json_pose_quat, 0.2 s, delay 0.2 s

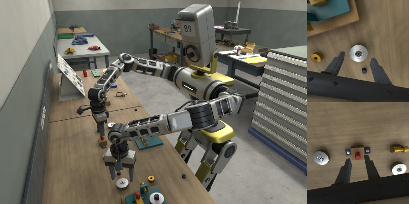R 543 -140 76, 0 0 -100, 0 -100 0, 32. L 552 169 46, -1 0 -100, 80 -60 0, 64. Base. Camera 745 778 690, -43 -78 -44, -87 49 0
{"right": {"position": [0.543, -0.140, 0.076], "rotation": [0.000, -1.000, 0.000, -0.001], "gripper": 0.032}, "left": {"position": [0.552, 0.169, 0.046], "rotation": [0.000, 0.895, 0.446, -0.003], "gripper": 0.064}, "base": [0.000, 0.000, 0.000]}

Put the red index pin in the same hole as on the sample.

{"right": {"rotation": [0.000, -1.000, 0.000, 0.000]}, "left": {"position": [0.556, 0.173, 0.046], "rotation": [-0.001, 0.896, 0.444, -0.002]}}
